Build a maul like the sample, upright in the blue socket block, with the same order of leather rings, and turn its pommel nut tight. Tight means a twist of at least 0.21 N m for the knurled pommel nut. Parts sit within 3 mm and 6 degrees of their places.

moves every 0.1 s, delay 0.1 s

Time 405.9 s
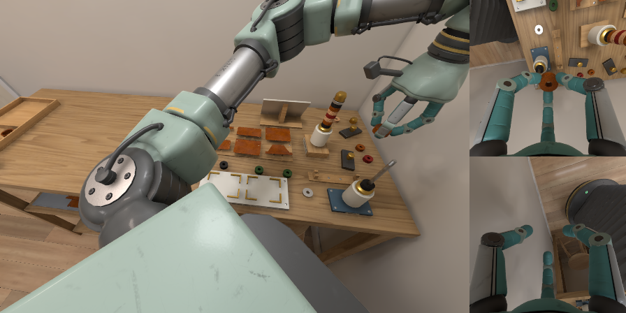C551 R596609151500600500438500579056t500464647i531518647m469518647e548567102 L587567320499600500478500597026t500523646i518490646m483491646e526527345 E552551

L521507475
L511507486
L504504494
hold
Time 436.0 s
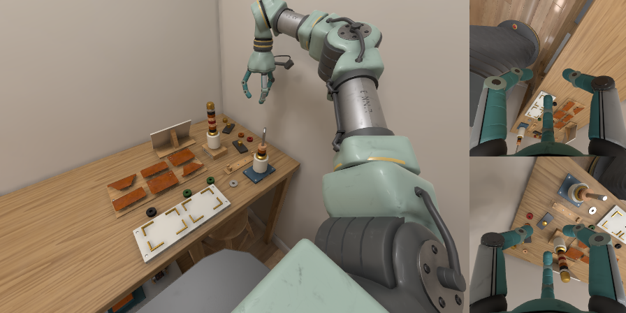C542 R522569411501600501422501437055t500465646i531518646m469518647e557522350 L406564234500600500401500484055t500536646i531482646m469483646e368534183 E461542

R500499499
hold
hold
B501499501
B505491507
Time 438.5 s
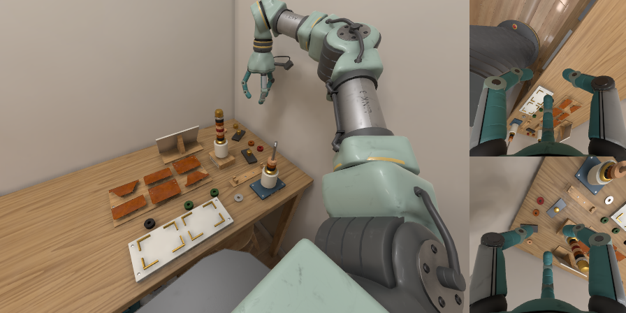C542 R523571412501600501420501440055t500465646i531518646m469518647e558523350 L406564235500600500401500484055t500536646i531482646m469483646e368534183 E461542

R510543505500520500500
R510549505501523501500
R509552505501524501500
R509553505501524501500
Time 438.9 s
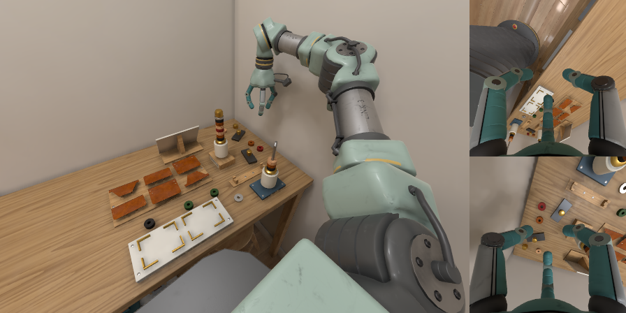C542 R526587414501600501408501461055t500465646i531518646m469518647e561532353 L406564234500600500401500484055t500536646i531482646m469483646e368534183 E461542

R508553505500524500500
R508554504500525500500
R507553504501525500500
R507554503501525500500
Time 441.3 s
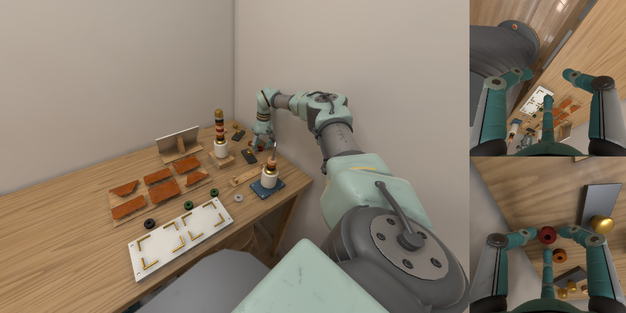C542 R531635418501600501402501519040t500472646i525514646m476514646e561559355 L406564234500600500401500484055t500536646i531482646m469483646e368534183 E461542

R500502498500500500500t500504500i496497500m504497500
Rt500504500i496497500m504497500
Rt500504500i496498500m504497500
R501498499t500504500i496498500m504498500
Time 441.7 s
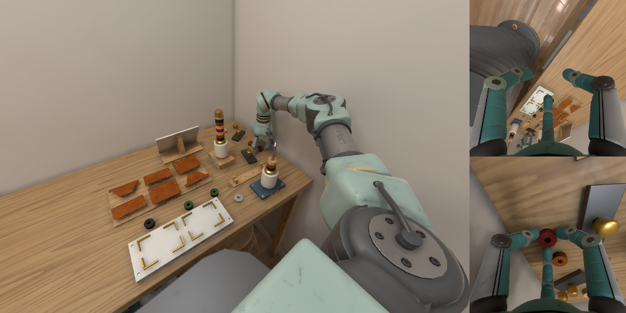C542 R531636418501600501402501519030t500477646i520511647m480511647e561559356 L406564234500600500401500484055t500536646i531482646m469483646e368534183 E461542

Rt500504500i496498500m504498500
Rt500502499i496498498m504498498
R500498498t500507497i489494495m511494495
Rt500512494i483490490m517490490
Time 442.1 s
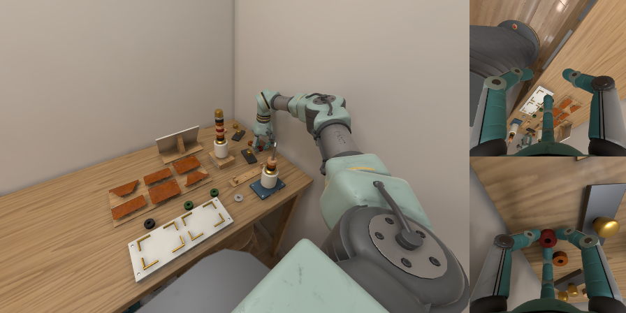C542 R531636418501600501402501519027t500478646i519511646m482510647e561559356 L406564234500600500401500484055t500536646i531482646m469483646e368534183 E461542

Rt500513494m517490491
Ri484490491m517491491
hold
hold
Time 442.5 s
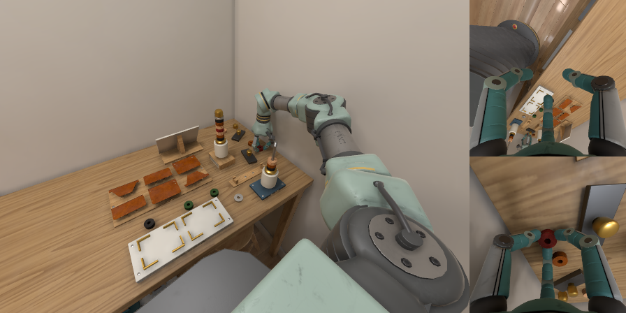C542 R531636418501600501402501519025t500479646i518510646m482510646e561559356 L406564234500600500401500484055t500536646i531482646m469483646e368534183 E461542

R500486499
R500472498
R500454496
R499443493
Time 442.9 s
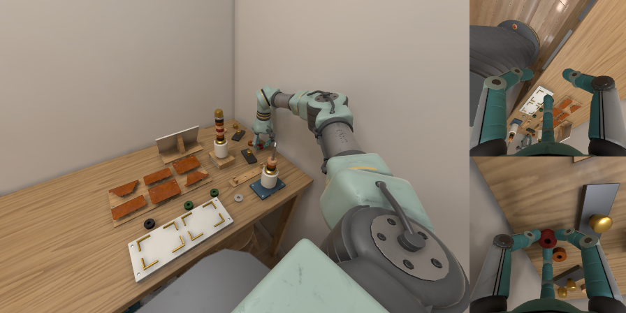C542 R531629417501600501402501519025t500479646i518510646m482510646e562556355 L406564234500600500401500484055t500536646i531482646m469483646e368534183 E461542

R498436490
R497434488
R498434486
R497434485
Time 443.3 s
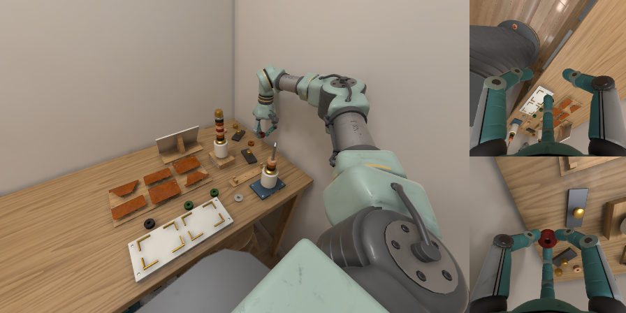C542 R530609415501600501402501519025t500479646i518510646m482510646e567545354 L406564234500600500401500484055t500536646i531482646m469483646e368534183 E461542

R497434484
R497435484e500465493
R497435483
R496436482
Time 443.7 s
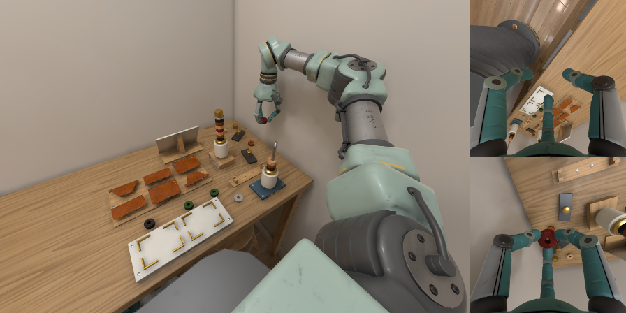C542 R529588410501600501402501519025t500479646i518510646m482510646e569534351 L406564234500600500401500484055t500536646i531482646m469483646e368534183 E461542

R496441481
R496449482
R497464484
R498476486
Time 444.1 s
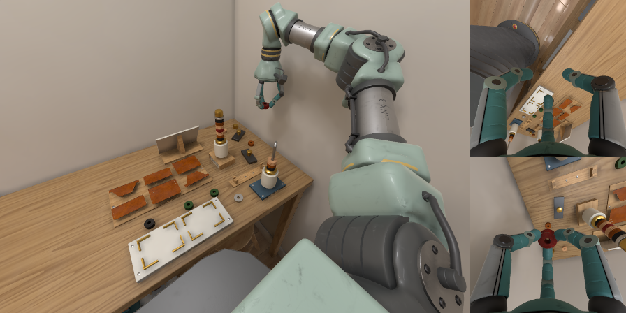C542 R528571405501600501402500519025t500479646i518510646m482510646e569525348 L406565235500600500401500484055t500536646i531482646m469483646e368534183 E461542

R499488490
hold
hold
hold
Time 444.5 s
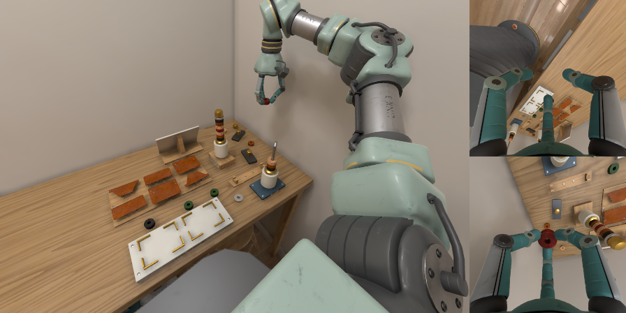C542 R528568402501600501402501519025t500479646i518510646m482510646e570524347 L406565235500600500401500484055t500536646i531482646m469483646e368534183 E461542

B499500500
B491503500
B477509501
B462515501
B453519501
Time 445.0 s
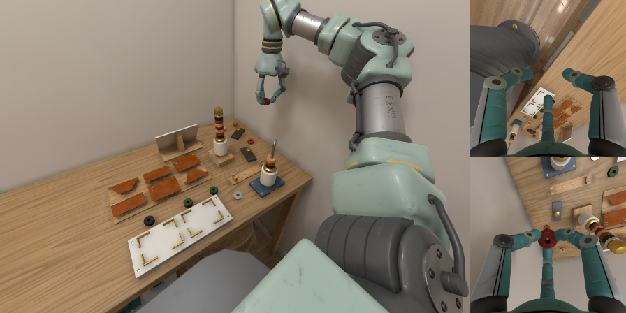C542 R528570401501600500402501519025t500479646i518510646m482510646e572524343 L407564233500600499401500484055t500536646i531482646m469483646e369534179 E461542

Ri485490492 B452519501
B459516501
B474510501
hold
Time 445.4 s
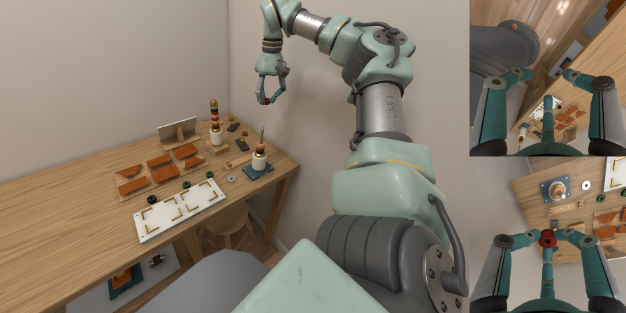C541 R527567404500600502402500519025t500479646i518510646m482510646e568524352 L405564236499600501401500484055t500536646i531482646m469483646e367534187 E461542

hold
hold
L501499500
hold
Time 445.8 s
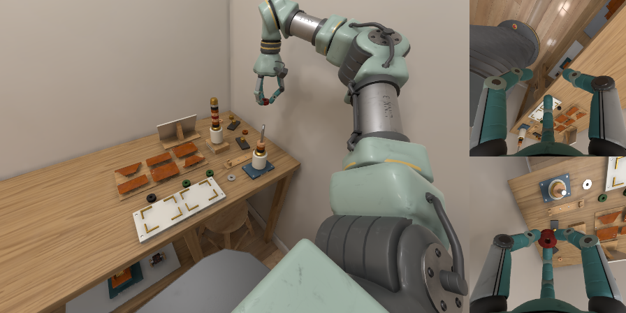C542 R527570402501600500402501519025t500479646i518510646m482510646e570524345 L406565235500600499401500484055t500536646i531482646m469483646e369534181 E461542

hold
hold
hold
hold
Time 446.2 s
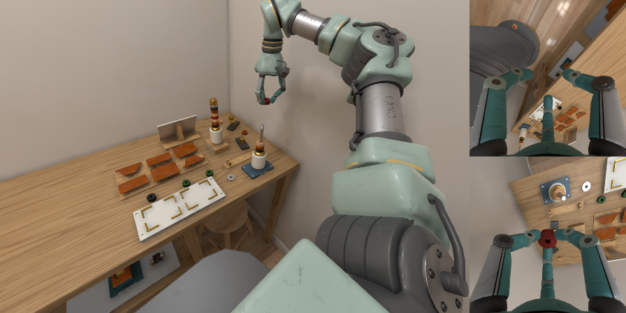C542 R527568403501600501402501519025t500479646i518510646m482510646e569524348 L406564235500600500401500484055t500536646i531482646m469483646e368534184 E461542

hold
hold
hold
hold
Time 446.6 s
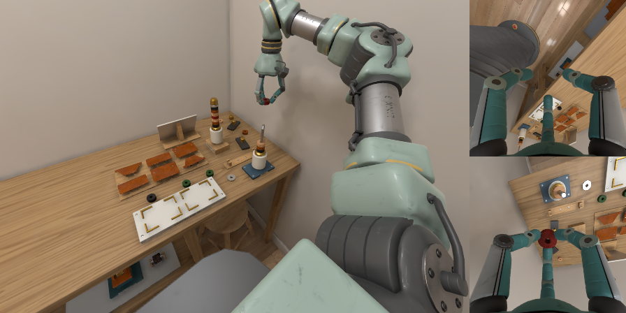C542 R528569402501600501402501519025t500479646i518510646m482510646e570524347 L406565234500600500401500484055t500536646i531482646m469483646e368534183 E461542

R498494486
R494492474
R492496462
R492504458
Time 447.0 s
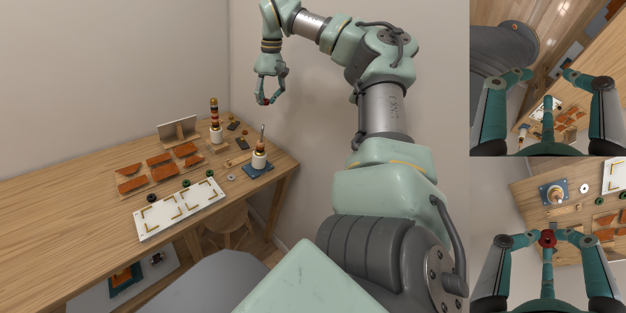C542 R526567397501600501402501519025t500479646i518510646m482510646e573524346 L406565234500600500401500484055t500536646i531482646m469483646e368534183 E461542

R494511465
R496513476
R498510488
hold
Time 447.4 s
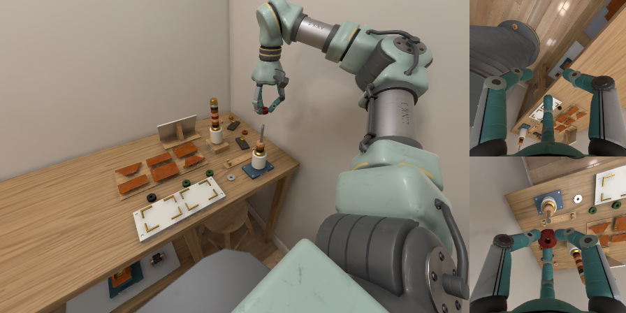C542 R524571388501600501402501519025t500479646i518510646m482510646e578527345 L406564234500600500401500484055t500536646i531482646m469483646e368534183 E461542

hold
R500499498
hold
hold
hold
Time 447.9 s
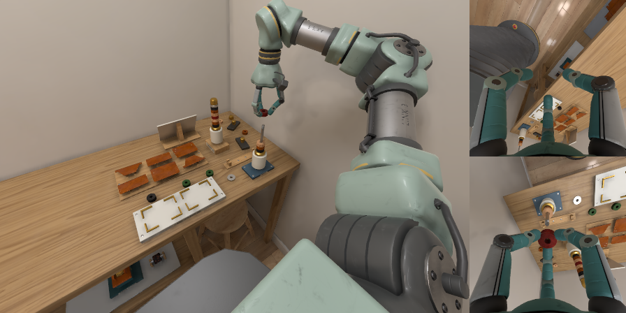C542 R524572387501600501402501519025t500479646i518510646m482510646e579528345 L406565234500600500401500484055t500536646i531482646m469483646e368534183 E461542

hold
hold
R501504497
R502510496500500499500
R503515494500500498500
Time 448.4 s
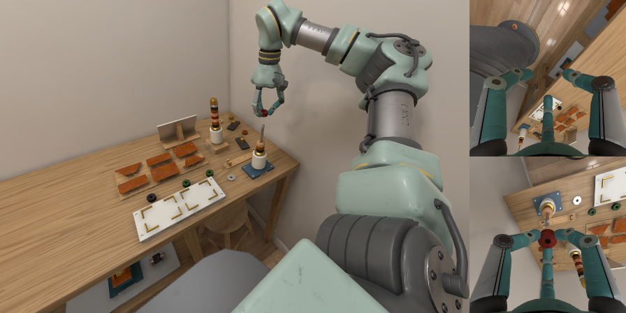C542 R524573387501600501402501519025t500479646i518510646m482510646e579528345 L406565234500600500401500484055t500536646i531482646m469483646e368534183 E461542

R503516494
R502515495
R501514497
R501511499
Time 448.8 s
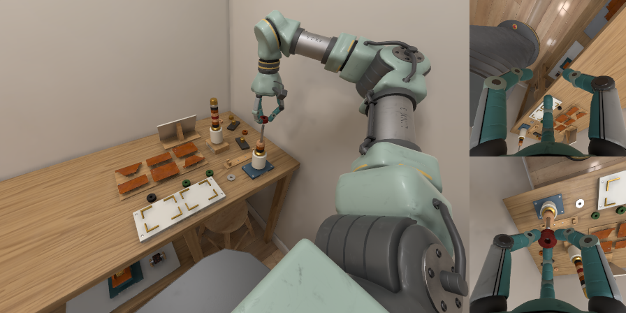C542 R525578386503600501402503519025t500479646i518510646m482510646e580531345 L406565234500600500401500484055t500536646i531482646m469483646e368534183 E461542

R500508499
R500506499
R500504499
hold
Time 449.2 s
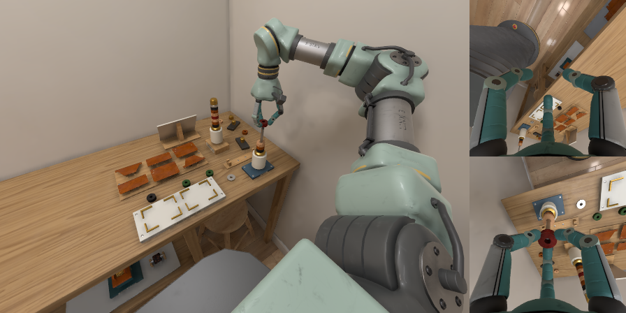C542 R525581386503600501402503519025t500479646i518510646m482510646e581533345 L406565234500600500401500484055t500536646i531482646m469483646e368534183 E461542

hold
hold
R501508498
R501518498
R501531498
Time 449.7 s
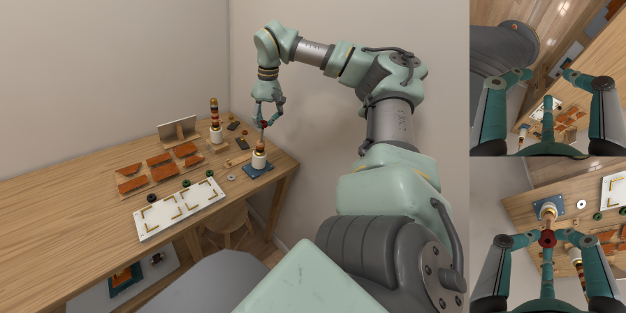C542 R525583386503600501402503519025t500479646i518510646m482510646e581534346 L406565234500600500401500484055t500536646i531482646m469483646e368534183 E461542

R501537498
R501537498
R500531498500500500500t500513494i486490493m516490492
R500522498
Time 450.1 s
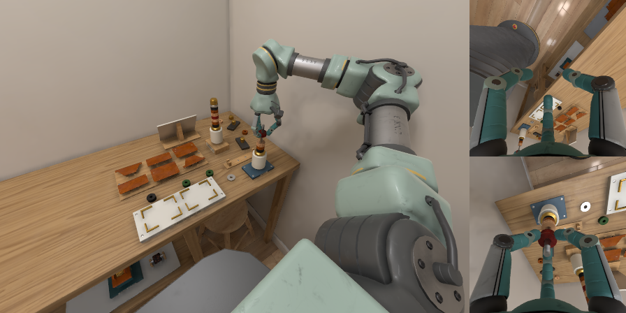C542 R525595386503600501402503519025t500479646i518510646m482510646e582540346 L406565234500600500401500484055t500536646i531482646m469483646e368534183 E461542

R500513498
R500506498
hold
hold
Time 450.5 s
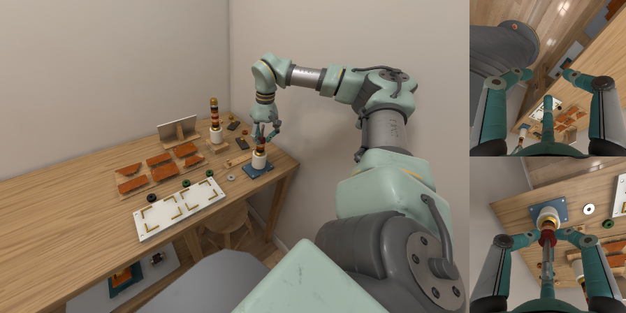C542 R525600385503600500402503519025t500479646i518510646m482510646e583541346 L406565234500600500401500484055t500536646i531482646m469483646e368534183 E461542

hold
R501499499t500507497i492495496m508495496
Rt500501500i499500500m501500500
Rt500499500i501501500m499501500
Rt500497500i502501500m498501500
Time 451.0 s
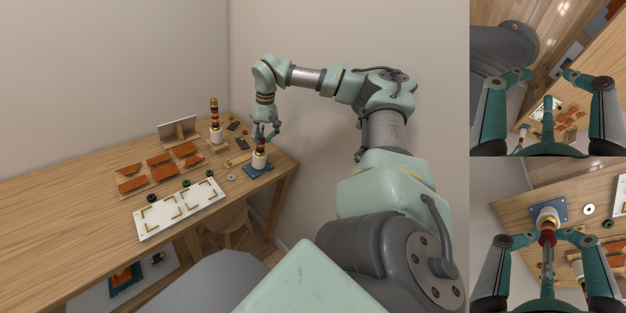C542 R525600385503600500402503519028t500478646i519511646m481511647e583541346 L406565234500600500401500484055t500536646i531482646m469483646e368534183 E461542

Rt500496500i503501500m497502500
Rt500492500i508504500m492505500
Rt500489500i511506500m489507500
hold
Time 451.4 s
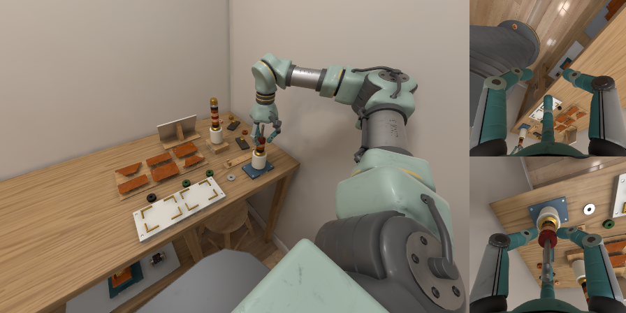C542 R525600385503600500402503519043t500470646i526514646m475515646e583541346 L406565234500600500401500484055t500536646i531482646m469483646e368534183 E461542

Ri505504500
hold
hold
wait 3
R500491499
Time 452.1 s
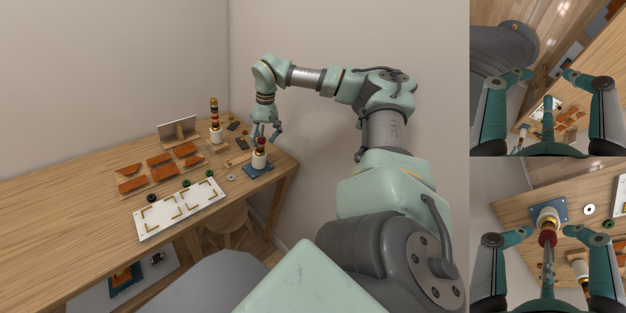C542 R525600385503600500402503519055t500465646i531518646m469518646e583541346 L406565234500600500401500484055t500536646i531482646m469483646e368534183 E461542

R500478499
R500460499
R500443499e492472498
R500436498
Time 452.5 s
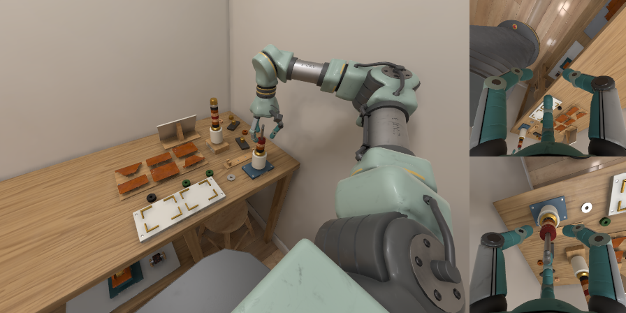C542 R525590385503600500402503519055t500465646i531518646m469518646e582537346 L406564234500600500401500484055t500536646i531482646m469483646e368534183 E461542

R500437498500500501500
R500448498499500502500
R500461499
R500475499
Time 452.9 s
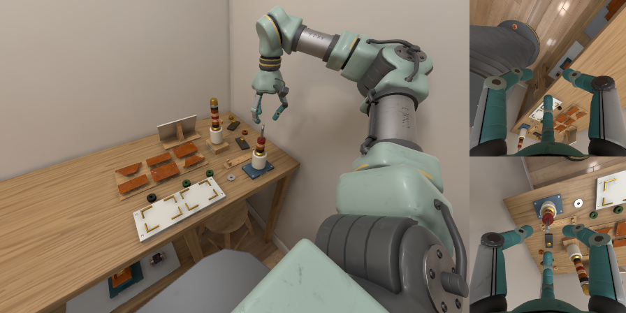C542 R525572386501600500402501519055t500465646i531518646m469518646e580529345 L406565234500600500401500484055t500536646i531482646m469483646e368534183 E461542

R501486499500500501500
hold
R501497499
hold
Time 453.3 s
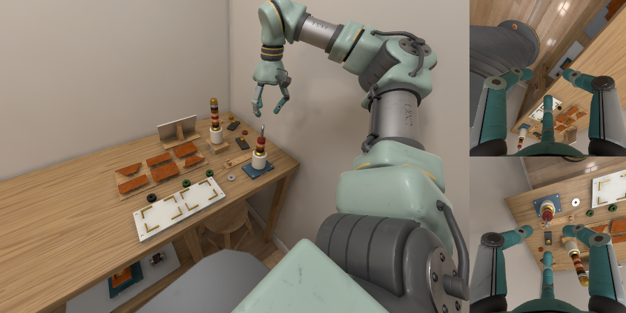C542 R525569385500600500402500519055t500465646i531518646m469518646e580527344 L406565234500600500401500484055t500536646i531482646m469483646e368534183 E461542

hold
B500497504
B499489516
B498477533
B497465550
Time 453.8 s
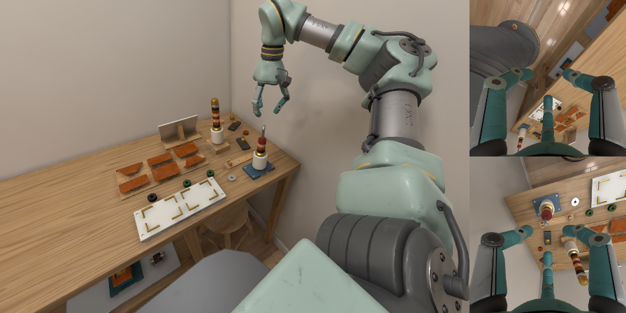C542 R525569386500600500402500519055t500465646i531518646m469518646e581527347 L406565235500600500401500484055t500536646i531482646m469483646e371534183 E461542

B497456562
B497451570
B497449573
L499500500 B498451570
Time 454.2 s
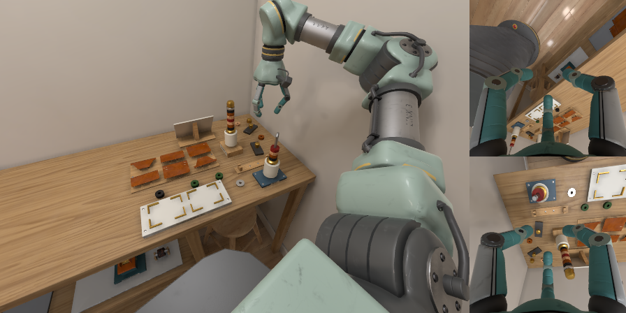C542 R525569386500600500402500519055t500465646i531518646m469518646e578527348 L406564235500600500401500484055t500536646i531482646m469483646e371534182 E461542

B498457562
B498466550
B498477535
B499488517
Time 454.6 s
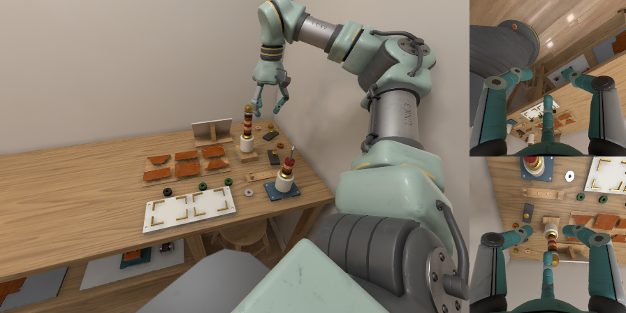C542 R524570385500600499402500519055t500465646i531518646m469518646e578527345 L405564234500600499401500484055t500536646i531482646m469483646e368534181 E461542

B499492512
B497485521
B494471540
B492458555
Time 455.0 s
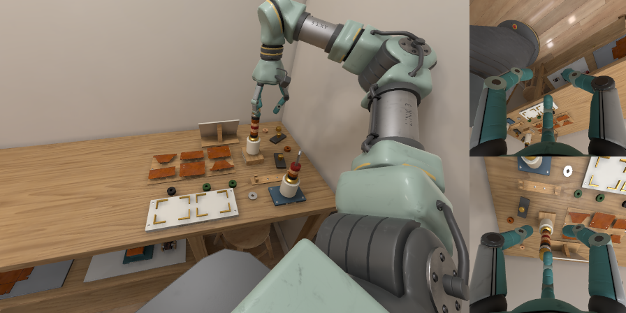C542 R525568386501600500402501519055t500465646i531518646m469518646e582527347 L406565235501600500401501484055t500536646i531482646m469483646e373534183 E461542

B492450566
B492446572
B491445573
B492449569
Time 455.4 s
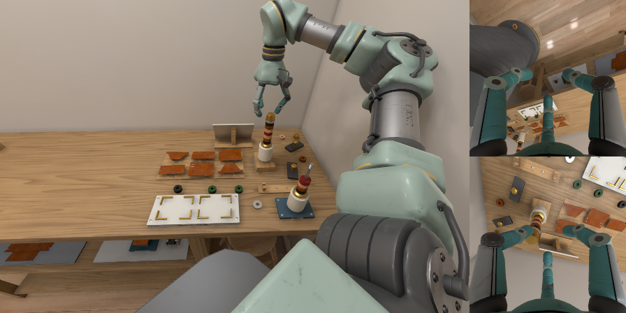C542 R525569386500600500402500519055t500465646i531518646m469518646e578527348 L406564235499600500401499484055t500536646i531482646m469483646e371534181 E461542

B493456559
B495467546
B496479529
hold
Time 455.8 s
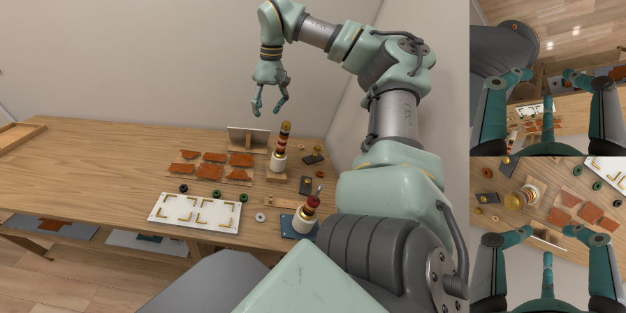C542 R524570385500600499402500519055t500465646i531518646m469518646e578527345 L405564234500600500401500484055t500536646i531482646m469483646e368534181 E461542

hold
hold
hold
hold
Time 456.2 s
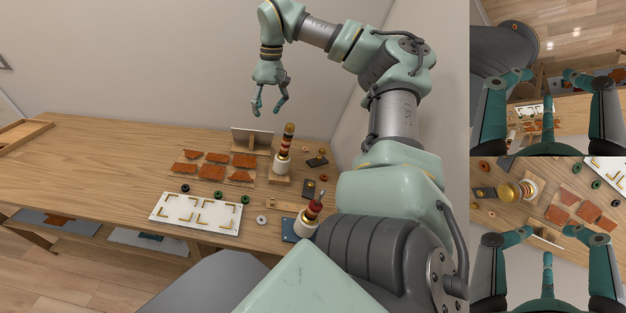C542 R525569385500600500402500519055t500465646i531518646m469518646e580527344 L406565234500600500401500484055t500536646i531482646m469483646e369534183 E461542

hold
hold
hold
hold
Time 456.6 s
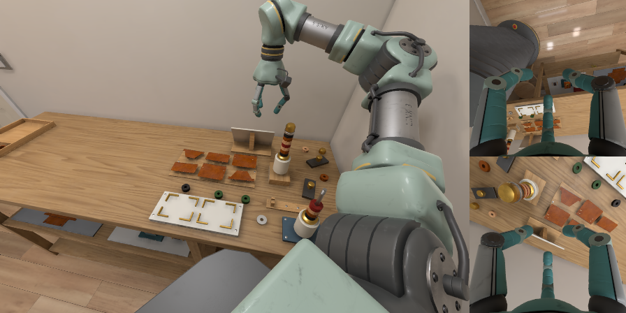C542 R525569386500600500402500519055t500465646i531518646m469518646e579527344 L406565234500600500401500484055t500536646i531482646m469483646e368534183 E461542

R503494510500502500500
R509492524500504500500
R521496540500507500500
R532505548500509500500
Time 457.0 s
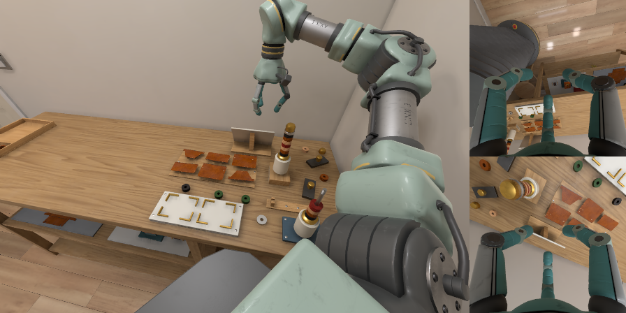C542 R527568390500600499402500521055t500465646i531518646m469518646e577526345 L406565235500600500401500484055t500536646i531482646m469483646e368534183 E461542

R542517548501511500500
R547527544501511500500
R550534537501511500500
R551539531501511500500
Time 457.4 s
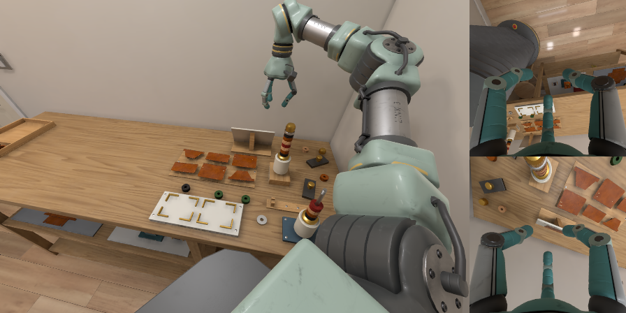C542 R539574406500600499405500533055t500465646i531518646m469518646e576530347 L406565235500600500401500484055t500536646i531482646m469483646e368534183 E461542

R552543525501512499500
R551545521501511499500
R551548517501511499500
R550549514501511500500
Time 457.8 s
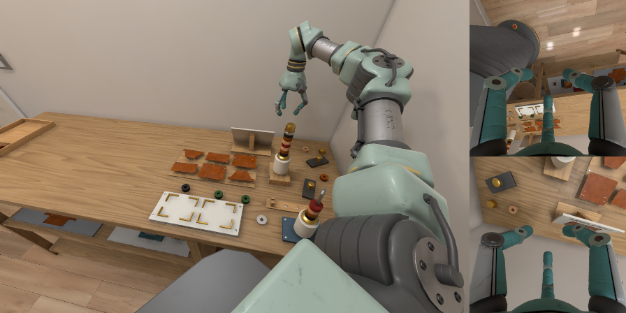C542 R556588415500600499410500544055t500465646i531518646m469518646e578538348 L406565234500600500401500484055t500536646i531482646m469483646e368534183 E461542

R549551509501511500500
R548552505501511500500
R547554499501511500500
R544554495501511500500
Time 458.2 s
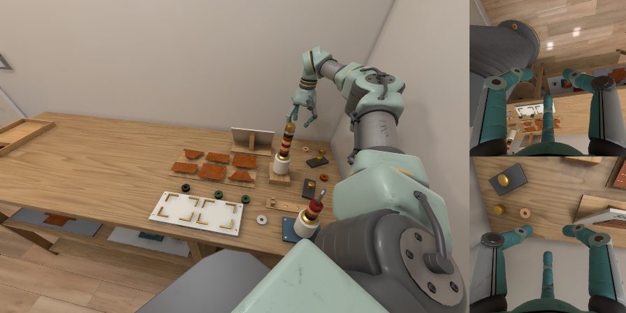C542 R572606418500600500417500555055t500465646i531518646m469518646e581547348 L406565234500600500401500484055t500536646i531482646m469483646e368534183 E461542

R539550491500511500500
R532544489500509500500
R521534490
R511525493501503500500
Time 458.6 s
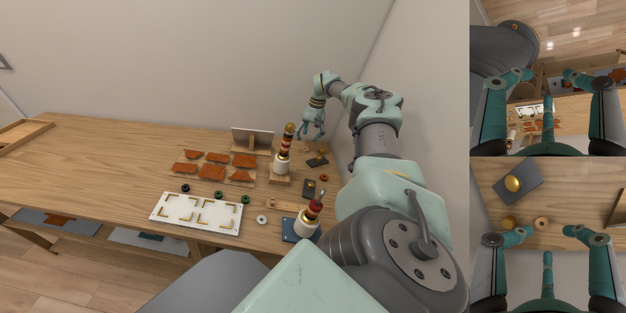C542 R584622416500600500424500564055t500465646i531518646m469518646e585555346 L406565235500600500401500484055t500536646i531482646m469483646e368534183 E461542

R503514496
hold
hold
hold
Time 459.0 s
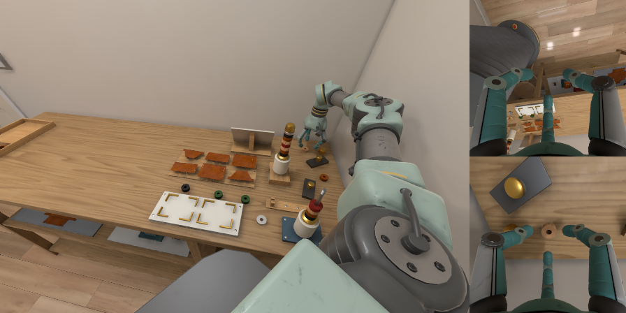C542 R586628415500600500425500566055t500465646i531518646m469518646e586556345 L406565235500600500401500484055t500536646i531482646m469483646e368534183 E461542

hold
hold
hold
R500497498
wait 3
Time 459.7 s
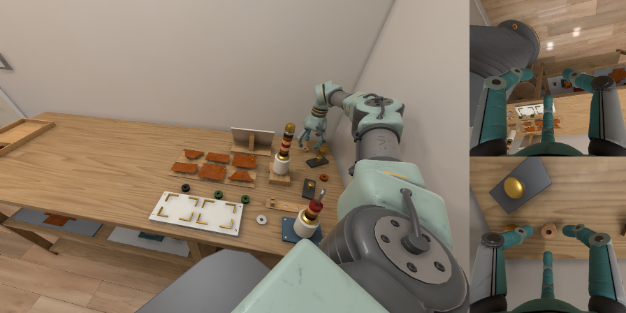C542 R586628415500600500425500566055t500465646i531518646m469518646e587556345 L406565235500600500401500484055t500536646i531482646m469483646e368534183 E461542

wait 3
R498502500t500504500i496498500m504497500
R497508502500500499500
R497515502i496497500
R498520500t500504500i496497500m504498500
R500519499500500500500t500504500i496497500m504498500
